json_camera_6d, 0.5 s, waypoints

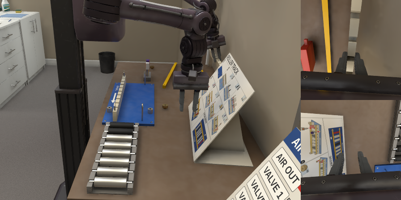R 126 25 984, -3 91 42, -100 -3 -1, 32. L 362 -222 1589, 27 88 39, 96 -23 -13, 16. Base. Camera 573, 3 -91 -42
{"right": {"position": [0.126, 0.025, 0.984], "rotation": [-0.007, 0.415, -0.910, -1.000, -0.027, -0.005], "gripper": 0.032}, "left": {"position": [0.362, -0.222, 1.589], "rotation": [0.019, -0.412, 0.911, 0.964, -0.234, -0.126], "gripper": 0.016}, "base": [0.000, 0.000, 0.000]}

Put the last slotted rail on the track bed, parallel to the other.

{"right": {"position": [0.127, 0.025, 0.984], "rotation": [-0.007, 0.415, -0.910, -1.000, -0.028, -0.005], "gripper": 0.032}, "left": {"position": [0.364, -0.222, 1.588], "rotation": [0.019, -0.412, 0.911, 0.964, -0.235, -0.126], "gripper": 0.000}, "base": [-0.051, 0.005, -0.002]}
